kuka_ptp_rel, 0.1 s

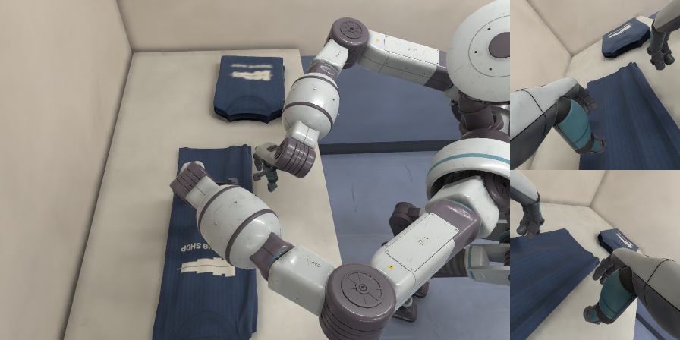R joints 136 -9 -96 90 76 -112 139, 630 273 109, 2 -1 -100, 72 -69 2, 65, tips 21 15 153, 30 100 155, 6 101 154. L joints -23 112 53 93 120 -48 -32, 778 426 108, 1 -1 -100, -72 69 -1, 65, tips 21 -15 153, 30 -101 155, 6 -100 154. Torso joints 292. Base. Camera 348 911 1049, 27 -54 -79, -89 -46 0

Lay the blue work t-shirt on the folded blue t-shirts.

R: PTP_REL {A1 0.02, A2 -0.07, A3 0.01, A4 -0.02, A5 0.01, A6 -0.05, A7 0.04}
L: PTP_REL {A1 0.03, A2 -0.09, A3 0.01, A4 0.04, A5 -0.01, A6 -0.02, A7 -0.03}
L: GRIP(65.0)
SET_base({forward -5.7, left 17.8, turn_left -0.85})
